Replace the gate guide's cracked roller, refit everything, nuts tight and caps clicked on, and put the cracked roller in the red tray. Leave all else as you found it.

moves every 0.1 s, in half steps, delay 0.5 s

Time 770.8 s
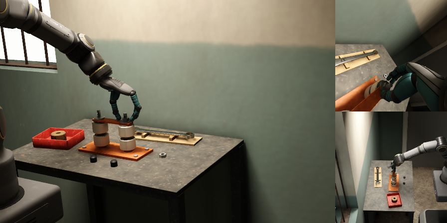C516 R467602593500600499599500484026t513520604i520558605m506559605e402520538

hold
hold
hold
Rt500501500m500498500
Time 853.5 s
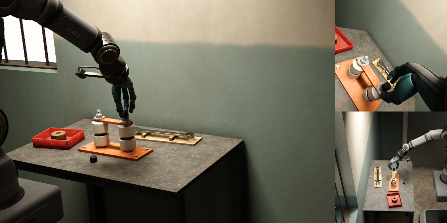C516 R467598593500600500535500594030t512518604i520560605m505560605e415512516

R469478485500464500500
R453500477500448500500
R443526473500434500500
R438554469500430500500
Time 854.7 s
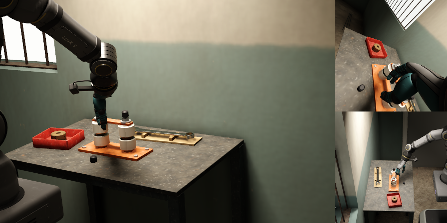C516 R451605585500600500476500597030t512518604i520560605m505561605e416512514

hold
hold
hold
R500506500
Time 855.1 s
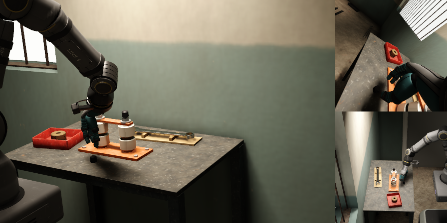C516 R445615582500600500452500588030t512518604i520560605m505561605e422515518

R500516500
R500530500
R502540499
R500542500
R500540500
R500532500
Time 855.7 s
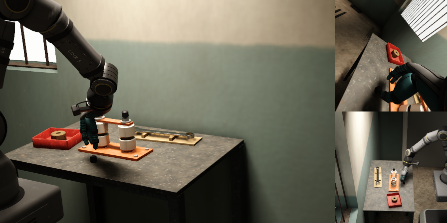C516 R444616582500600500451500587030t512518604i520560605m505561605e422515518

R501522502
hold
hold
hold
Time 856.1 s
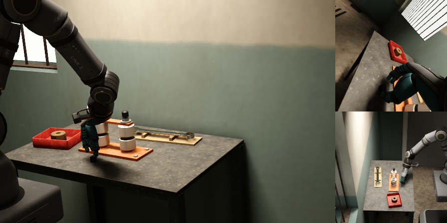C516 R444621581500600500451500587030t512518604i520560605m505561605e425516520

hold
R502500499t501506500i500496500m500495500
Rt501511500i500490500m500489500
Rt500511500i500489500m500489500
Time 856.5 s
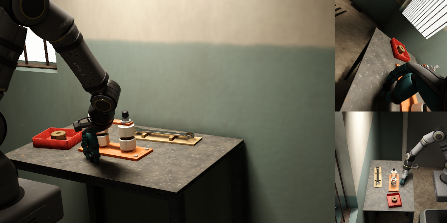C516 R444626582500600500451500587030t512518604i520560605m505561605e428518522

Rt500503500i500499500m500499500
Rt500507498i499498499m500498499
hold
R501494502m500497499
R500482503i500497499
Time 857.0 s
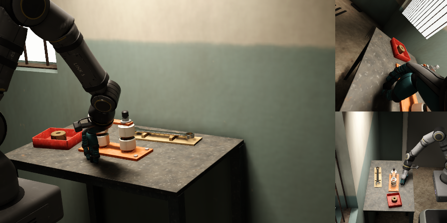C516 R444626582500600500451500587018t513524604i520555605m505554605e428518522

R502460506
R502432509t500503499
R503406515t500502500i500498500m500499500
R501388519
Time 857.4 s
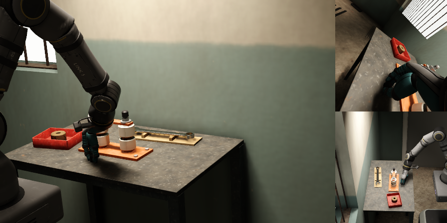C516 R444626581500600500451500587012t513528604i520553605m505552605e428518522

R503382525501502502500
R504384529501506502500t501504499m500498499
R509400546500520500500t501505499i499497499m500497499
R511424566500540500500
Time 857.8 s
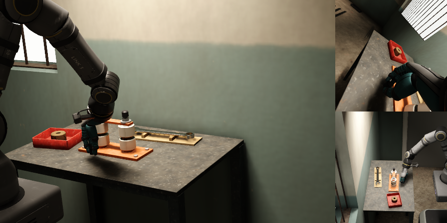C516 R444619583500600500451500587012t513528604i520553605m505552605e425516520

R513456582500560500500
R512482588501578502500
R512502573501590502500t500506498
R507516550500594500500
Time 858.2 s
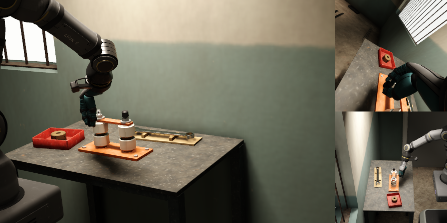C516 R445600587500600500453500588012t513528604i520553605m505552605e417512515

R505518526502584499500
R501516512503564498500
R502510506504542499500
R501506502t501504499
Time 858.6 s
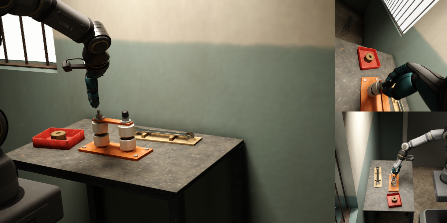C516 R447593599500600499485501599012t513528604i520552605m505551605e414512516

Rt500503499m500499499
R502500499500504500500
hold
Ri500498500
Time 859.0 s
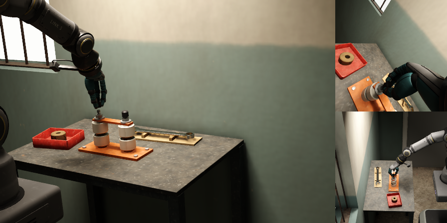C516 R447595604500600499529501596011t513528604i520553605m505551605e411512517

hold
hold
R502502499
R500504497
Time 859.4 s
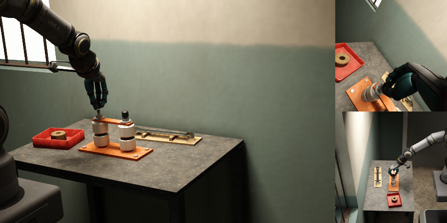C516 R447596604500600500535500594012t513527604i520552605m505552605e410512517

R500506497
R500508497
R502510499
R500512500
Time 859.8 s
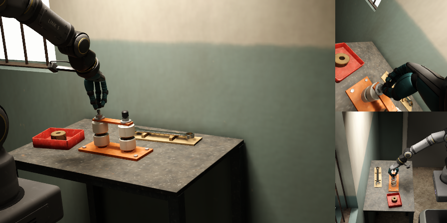C516 R447596604500600500536500593012t513528604i520553605m505552605e410512517

R500512500
R500510500
hold
hold
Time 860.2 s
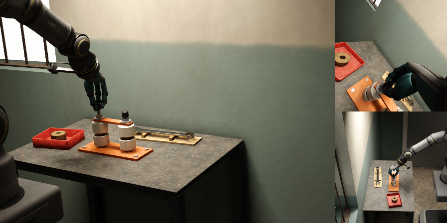C516 R447597604500600500536500593012t513528604i520553605m505552605e410512517

hold
hold
Rt501502500i500499500m500499500
Rt501500500i500499500m500499500
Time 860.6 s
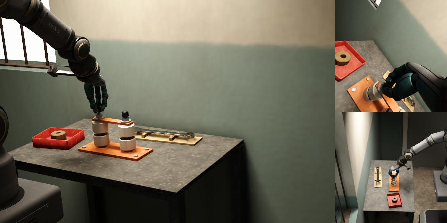C516 R447599604500600500536500593012t512528604i520553605m505552605e410512518

Rt500499500i500501500m500501500
Rt500498500i500502500m500502500
Rt500497500i500503500m500503500
Rt500497500i500503500m500503500
Rt500496500i500504500m500504500
Rt500496500
hold
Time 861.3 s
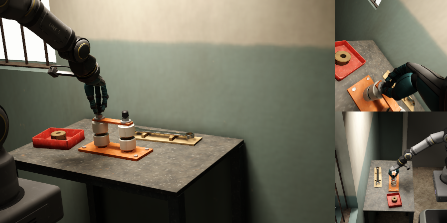C516 R447599604500600500536500593014t512527604i520554606m505553605e410512518

hold
hold
Rt500499500
R502494499
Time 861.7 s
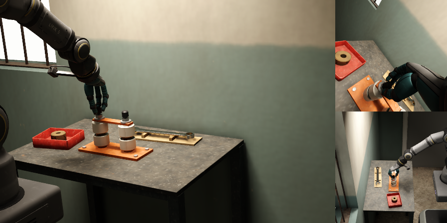C516 R447599604500600500536500593020t512524604i520557606m505556605e410512518

R502482499
R502474493
R503472483
R502480476
R503492473
R502504479
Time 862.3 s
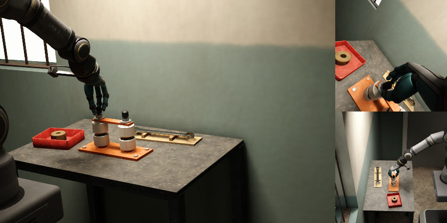C516 R447599604500600500536500593025t512521604i520559606m505558605e410512518

R502512486
R501516492
R500522493
R498526491
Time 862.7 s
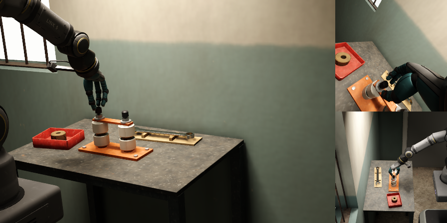C516 R447595601500600500536500593025t512521604i520559606m505558605e408511514

R497526490i499498499
R498526491
R499526496i499496499
R502522499i499494500
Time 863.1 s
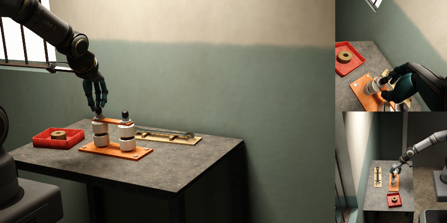C516 R447595599500600501536499593026t512521604i521560606m505558605e408511513

R503514500i499493500
R502504503i499493500
R504494505i499493500
R503490515i499493500
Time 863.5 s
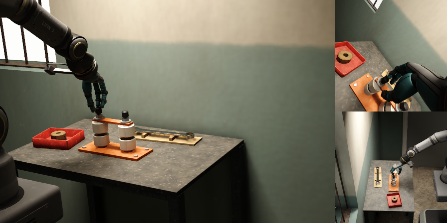C516 R447595598501600503536497593027t512520604i521563605m505558605e407510512

R503490528i499494500
R503498535i500501500
R503514528i501504500
R501526514
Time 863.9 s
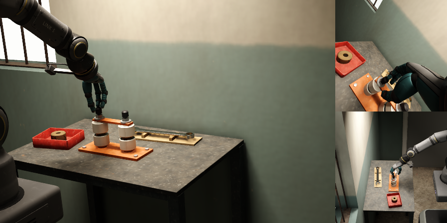C516 R447595599501600502536498593026t512520604i520561605m505558605e408511513

R499530506
R501526502
hold
hold
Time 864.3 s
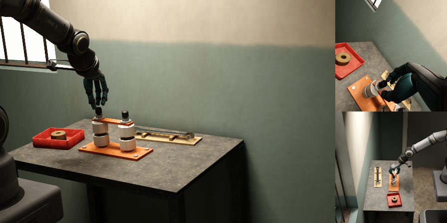C516 R447594602500600500536500593023t512520604i519554605m505558605e409511515

hold
R500500500
hold
Rt501502500i500498500m500498500
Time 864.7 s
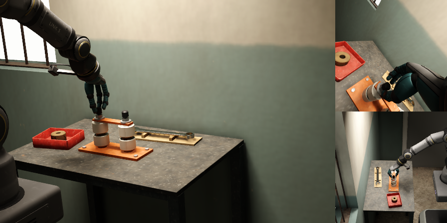C516 R447599604500600500536500593025t512520604i520558605m505558605e410512518

Rt501508500i500493500m500496500
Rt501509500i500490500m500496500
Rt500504500i500496500m500496500
Rt500498500i500496500m500495500
Ri499500500
Rt500501500m501500500
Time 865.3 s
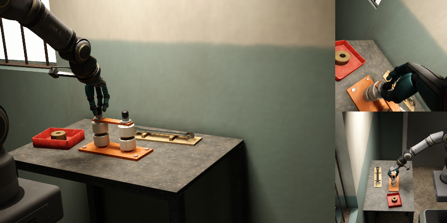C516 R447600604500600500536500593024t512521604i520558605m505557605e411512519

Rt500507499i499498499m500499499
Rt501512497i499495498m500497498
Rt501514496i499494498m499495498
hold
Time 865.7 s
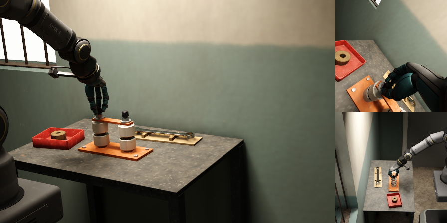C516 R447599604500600500536500593014t513524604i520551605m505552605e411512518

R503496500i499493498
R503492500
hold
R503492500
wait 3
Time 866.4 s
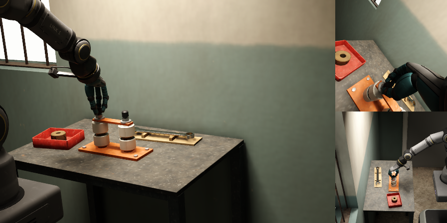C516 R447599604500600500536500593011t513527604i520550605m505551604e411512518

Rt500506498i500497499m500498499
Rt500501500i500501500m500501500
Rt500499500
Rt500499500i500502500m500502500
Rt500499500i500502500m500503500
Rt500498500i500503500m500504500
Rt500491499i500509500m500509500
Rt500488500i500512500m500512501
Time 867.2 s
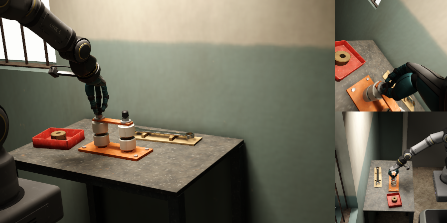C516 R447599604500600500536500593012t513526604i520550605m505551605e411512518

Rt500491500
R500500500i500506500
hold
hold
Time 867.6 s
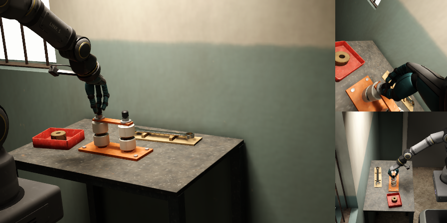C516 R448598604500600500536500593017t513524605i520553605m505554605e410512518

hold
hold
hold
hold
